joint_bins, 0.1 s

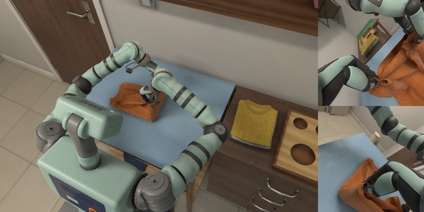R joints 90 40 -52 100 121 -90 13, 475 14 153, 0 -6 -100, -1 100 -6, 0, tips 12 30 105, 18 42 105, 4 43 106. L joints 82 37 -37 76 119 -91 -11, 604 24 153, 6 -11 -99, -9 99 -12, 0, tips 12 -30 105, 18 -41 105, 3 -39 106. Torso joints 160. Base. Camera -55 -420 1125, 45 32 -83, 46 -88 -10

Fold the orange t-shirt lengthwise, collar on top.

127 130 129 129 128 128 127 0 128 128 128 128 128 128 128 128 128 129 127 127 128 127 128 129 0 128 128 128 128 128 128 128 128 128 128 127 149 128
